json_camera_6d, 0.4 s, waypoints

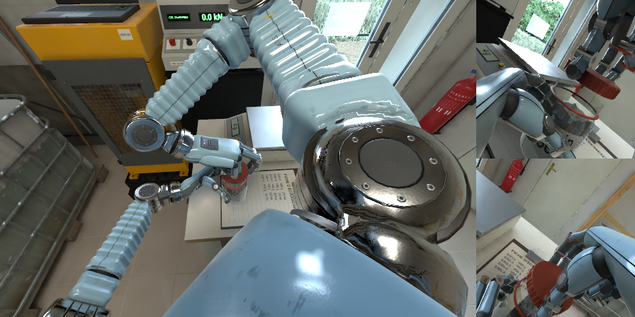R -12 30 499, 4 63 78, 99 -11 3, 74, tips 16 43 128, 25 134 127, 6 134 127, -10 65 58, -22 63 51. L -16 88 570, 85 53 -1, -47 73 -50, 79, tips 16 -40 128, 24 -136 128, 6 -135 128, -12 -132 123, -28 -134 107. Camera 583, 0 -65 -76
{"right": {"position": [-0.012, 0.030, 0.499], "rotation": [-0.109, -0.769, 0.630, 0.993, -0.112, 0.035], "gripper": 0.074, "thumb": [0.016, 0.043, 0.128], "index": [0.025, 0.134, 0.127], "middle": [0.006, 0.134, 0.127], "ring": [-0.010, 0.065, 0.058], "little": [-0.022, 0.063, 0.051]}, "left": {"position": [-0.016, 0.088, 0.570], "rotation": [0.260, -0.424, -0.867, -0.466, 0.731, -0.498], "gripper": 0.079, "thumb": [0.016, -0.040, 0.128], "index": [0.024, -0.136, 0.128], "middle": [0.006, -0.135, 0.128], "ring": [-0.012, -0.132, 0.123], "little": [-0.028, -0.134, 0.107]}}

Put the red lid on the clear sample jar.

{"right": {"position": [-0.012, 0.031, 0.503], "rotation": [-0.108, -0.759, 0.642, 0.994, -0.099, 0.049], "gripper": 0.060, "thumb": [0.016, 0.046, 0.128], "index": [0.025, 0.131, 0.128], "middle": [0.006, 0.130, 0.127], "ring": [-0.010, 0.065, 0.057], "little": [-0.021, 0.062, 0.050]}, "left": {"position": [-0.016, 0.088, 0.569], "rotation": [0.260, -0.425, -0.867, -0.466, 0.731, -0.499], "gripper": 0.064, "thumb": [0.016, -0.055, 0.129], "index": [0.023, -0.118, 0.129], "middle": [0.005, -0.126, 0.128], "ring": [-0.011, -0.128, 0.123], "little": [-0.028, -0.134, 0.107]}}
